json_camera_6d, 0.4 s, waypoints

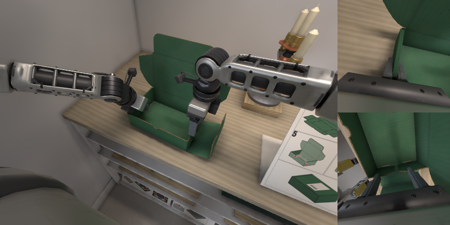R 92 33 500, -3 67 74, 47 -64 60, 75. L -101 -29 621, 27 17 95, 87 37 -32, 9. Base. Head 24 48. Camera 475, 0 -67 -74
{"right": {"position": [0.092, 0.033, 0.500], "rotation": [-0.880, -0.367, 0.302, 0.475, -0.644, 0.600], "gripper": 0.075}, "left": {"position": [-0.101, -0.029, 0.621], "rotation": [0.408, -0.912, 0.047, 0.872, 0.374, -0.315], "gripper": 0.009}, "base": [0.000, 0.000, 0.000], "head": [0.419, 0.837]}

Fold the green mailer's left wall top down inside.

{"right": {"position": [0.093, 0.040, 0.507], "rotation": [-0.878, -0.366, 0.308, 0.478, -0.641, 0.601], "gripper": 0.076}, "left": {"position": [-0.103, -0.021, 0.634], "rotation": [0.403, -0.914, 0.052, 0.872, 0.366, -0.324], "gripper": 0.007}, "base": [0.000, 0.000, 0.000], "head": [0.416, 0.836]}
